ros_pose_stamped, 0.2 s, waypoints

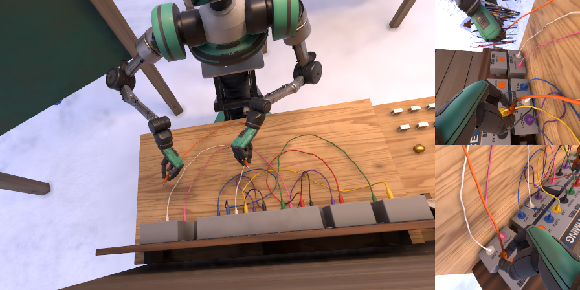R 514 -317 167, 66 -59 -47, 37 80 -48, 1, tips 17 36 124, 16 59 125, 7 45 62, -10 43 56, -22 42 51. L 491 3 161, 74 11 -66, -32 92 -21, 1, tips 15 -36 124, 17 -59 126, 7 -45 63, -10 -43 56, -22 -42 51. Base. Camera 750 26 1021, -37 -14 -92, 8 98 -18
right_pose: {position: {x: 0.5140, y: -0.3173, z: 0.1671}, orientation: {x: 0.066, y: 0.856, z: -0.311, w: 0.408}}
right_gripper: {position: 0.0010}
right_thumb: {thumb_x: 0.0172, thumb_y: 0.0359, thumb_z: 0.1238}
right_index: {index_x: 0.0157, index_y: 0.0590, index_z: 0.1247}
right_middle: {middle_x: 0.0065, middle_y: 0.0447, middle_z: 0.0625}
right_ring: {ring_x: -0.0099, ring_y: 0.0428, ring_z: 0.0559}
right_little: {little_x: -0.0218, little_y: 0.0420, little_z: 0.0505}
left_pose: {position: {x: 0.4915, y: 0.0034, z: 0.1608}, orientation: {x: -0.195, y: 0.891, z: -0.030, w: 0.410}}
left_gripper: {position: 0.0012}
left_thumb: {thumb_x: 0.0150, thumb_y: -0.0359, thumb_z: 0.1240}
left_index: {index_x: 0.0171, index_y: -0.0590, index_z: 0.1255}
left_middle: {middle_x: 0.0065, middle_y: -0.0453, middle_z: 0.0627}
left_ring: {ring_x: -0.0100, ring_y: -0.0428, ring_z: 0.0556}
left_little: {little_x: -0.0220, little_y: -0.0422, little_z: 0.0505}
base: {forward: 0.0000, left: 0.0000, turn_left: 0.000}

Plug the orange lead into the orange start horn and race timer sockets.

right_pose: {position: {x: 0.5439, y: -0.3198, z: 0.1671}, orientation: {x: 0.005, y: 0.859, z: -0.303, w: 0.413}}
right_gripper: {position: 0.0000}
right_thumb: {thumb_x: 0.0174, thumb_y: 0.0506, thumb_z: 0.1187}
right_index: {index_x: 0.0178, index_y: 0.0447, index_z: 0.1195}
right_ring: {ring_x: -0.0100, ring_y: 0.0431, ring_z: 0.0558}
right_little: {little_x: -0.0215, little_y: 0.0420, little_z: 0.0504}
left_pose: {position: {x: 0.5172, y: -0.0489, z: 0.1608}, orientation: {x: -0.146, y: 0.897, z: -0.070, w: 0.411}}
left_gripper: {position: 0.0010}
left_thumb: {thumb_x: 0.0181, thumb_y: -0.0519, thumb_z: 0.1187}
left_index: {index_x: 0.0188, index_y: -0.0432, index_z: 0.1195}
left_middle: {middle_x: 0.0065, middle_y: -0.0454, middle_z: 0.0626}
left_ring: {ring_x: -0.0102, ring_y: -0.0431, ring_z: 0.0563}
left_little: {little_x: -0.0216, little_y: -0.0422, little_z: 0.0506}
base: {forward: 0.0005, left: 0.0000, turn_left: -0.001}
